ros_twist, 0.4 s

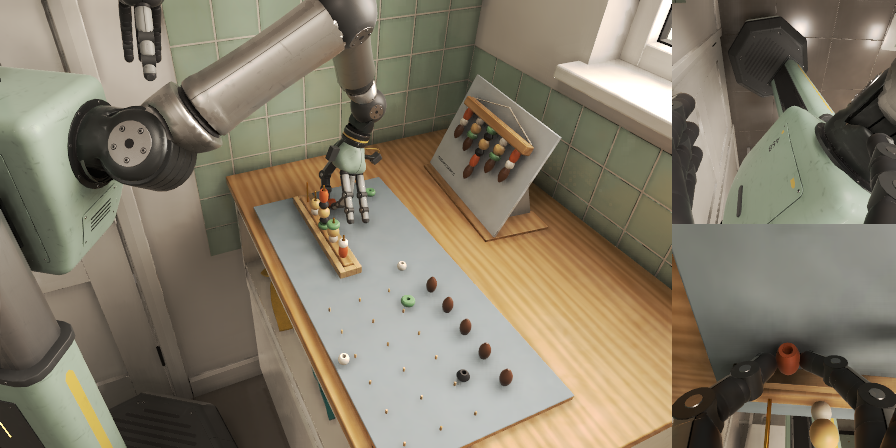R 424 -436 31, -25 30 -92, -69 -72 -5, 16, tips 0 -15 144, 23 102 130, 0 19 146, -23 102 130. L 226 -169 410, -22 3 -98, -82 -55 17, 126, tips 0 76 145, 23 -74 147, 0 -74 147, -23 -74 147. Camera -516 -631 728, 77 15 -63, 20 -98 1

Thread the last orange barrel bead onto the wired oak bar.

right_twist: {linear: {x: -0.001, y: -0.001, z: 0.055}, angular: {x: 0.00, y: 0.00, z: 0.00}}
right_gripper: {position: 0.003}
right_thumb: {thumb_x: 0.000, thumb_y: 0.005, thumb_z: -0.002}
right_index: {index_x: 0.000, index_y: -0.023, index_z: 0.019}
right_middle: {middle_x: 0.000, middle_y: -0.002, middle_z: 0.002}
right_ring: {ring_x: 0.000, ring_y: -0.020, ring_z: 0.018}
left_twist: {linear: {x: -0.002, y: 0.001, z: 0.000}, angular: {x: 0.00, y: 0.00, z: 0.00}}
left_gripper: {position: 0.126}
left_thumb: {thumb_x: 0.000, thumb_y: 0.000, thumb_z: 0.000}
left_index: {index_x: 0.000, index_y: 0.000, index_z: 0.000}
left_middle: {middle_x: 0.000, middle_y: 0.000, middle_z: 0.000}
left_ring: {ring_x: 0.000, ring_y: 0.000, ring_z: 0.000}
